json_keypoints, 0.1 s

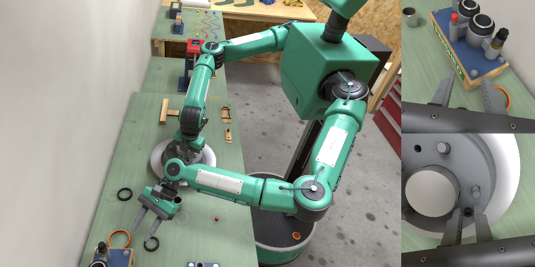R 589 182 105, 0 0 -100, -83 56 0, 18. L 763 509 153, 54 54 -65, 71 -70 0, 41. Base. Camera 716 949 942, -16 -73 -67, -99 14 8
{"right": {"points": [588.6, 181.5, 224.6, 604.8, 171.3, 104.5, 572.9, 192.6, 104.6]}, "left": {"points": [698.2, 444.0, 230.3, 784.2, 487.9, 152.8, 740.9, 530.5, 152.7]}, "base": [0.0, 0.0, 0.000]}

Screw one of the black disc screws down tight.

{"right": {"points": [589.0, 181.0, 225.4, 596.2, 174.0, 105.4, 582.1, 188.7, 105.4]}, "left": {"points": [698.1, 444.0, 230.4, 784.1, 487.8, 152.8, 740.9, 530.4, 152.7]}}
